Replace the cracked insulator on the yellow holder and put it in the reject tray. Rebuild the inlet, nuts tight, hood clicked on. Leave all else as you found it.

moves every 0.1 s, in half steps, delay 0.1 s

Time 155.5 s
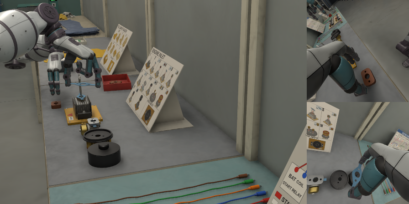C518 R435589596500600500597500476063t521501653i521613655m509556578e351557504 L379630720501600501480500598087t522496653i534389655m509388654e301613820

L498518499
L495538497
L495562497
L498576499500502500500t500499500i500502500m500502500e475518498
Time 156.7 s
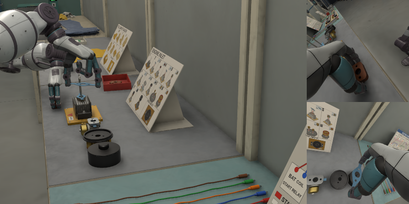C518 R435589596500600500597500476063t521501653i521613655m509556578e350557504 L378647719501600500481500598073t522489653i534396655m509396654e295618819

Lt499495500i500506500m500506500
Lt500494500i500505500
Lt500491500i500505500m500505500
Lt500501500i500501500m500501500
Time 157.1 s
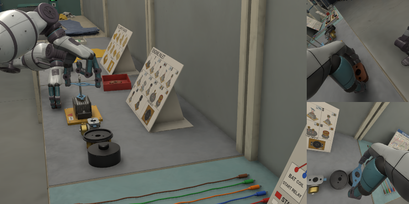C518 R435589596500600500597500476063t521501653i521613655m509556578e350557504 L378647719501600500481500598063t521485654i534401655m509401655e295618819

Lt500496500i500503500m500503500
Lt501490499i499506500m500505499
Lt501485498i499507499m500506498
hold
Lt501485498i499509499m500508498
Lm500508499
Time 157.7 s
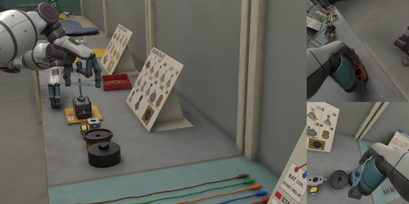C518 R435589596500600500597500476063t521501653i521613655m509556578e350557504 L378647719501600500481500598061t521484653i534402654m509402654e295618819

hold
hold
L500484500
L502466499
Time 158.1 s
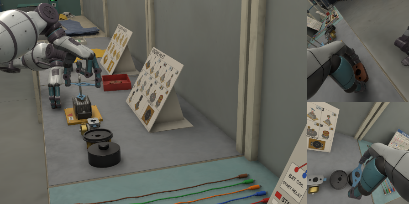C518 R435589596500600500597500476063t521501653i521613655m509556578e350557504 L378647719501600500481500598061t521484653i534403655m509403654e295618819

L507448494
L513434486500498500500
L526416475
L538404463500498500500
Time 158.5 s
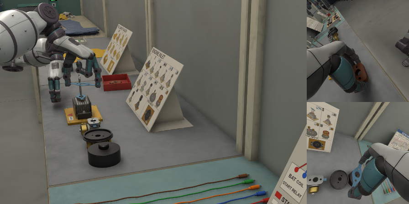C518 R435589596500600500597500476063t521501653i521613655m509556578e351557504 L379637718501600500481500598061t521484653i534403655m509403654e300616819

L546396455500496500500
L548394455
R500500500502500499500 L550394454498496501500e609458466
L550396452498496501500
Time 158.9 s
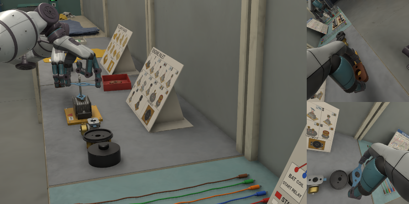C518 R435589596500600500597500476063t521501653i521613655m509556578e351557504 L388616710501600501478499598061t521484653i534403655m509403654e320612813

L556404446500496500500
L566416435500496500500
L576440427
L581464421500496500500
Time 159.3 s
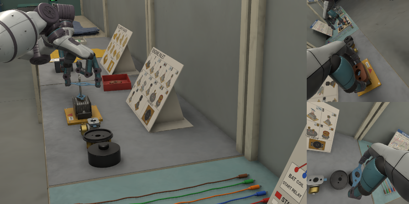C518 R435589596501600501597500475063t521501653i521613655m509556578e350557504 L400596698501600501476500597061t521484653i534403655m509403654e343602803

L571488432
L553506449
L530522472
L512532489497498497500
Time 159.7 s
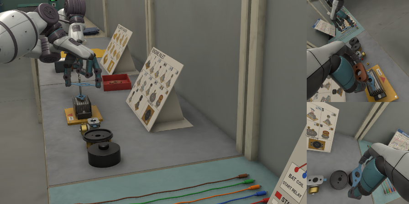C518 R435589596501600501597500475063t521501653i521613655m509556578e350557504 L414592684499600501474499597061t521484653i534403655m509403654e359598790

L502524499
L501510502
hold
hold
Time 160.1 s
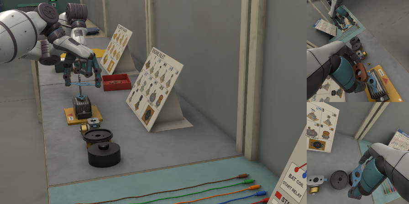C518 R435589596501600501597500476063t521501653i521613655m509556578e350557504 L416596682501600500473500596061t521484653i534403655m509403654e358601789

L499512498
L500522500
L500526500500498500500
L500522500
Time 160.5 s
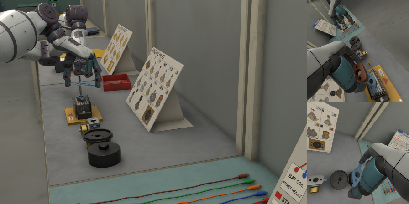C518 R435589596501600501597500476063t521501653i521613655m509556578e350557504 L416598682501600500473500596061t521484653i534403655m509403654e357602789

L500514500
Lt500485499i500508499
hold
hold
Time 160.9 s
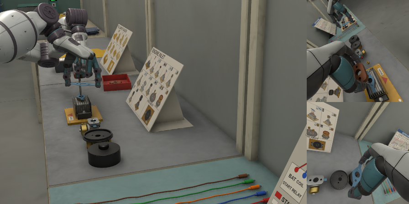C518 R435589596501600501597500476063t521501653i521613655m509556578e350557504 L416601682501600500472500596061t521484653i534403655m509403654e356604789

L500512500
L500528500
L500544500
L500552500e483520506
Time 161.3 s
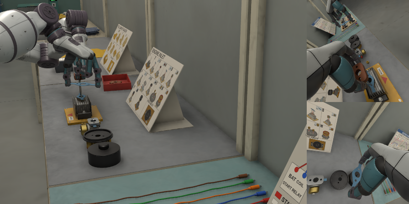C518 R435589596501600501597500476063t521501653i521613655m509556578e350557504 L416604682501600500472500596061t521484653i534403655m509403654e355605789

L500554500e481520507
L500554500e482524503
L500554500
L500552500
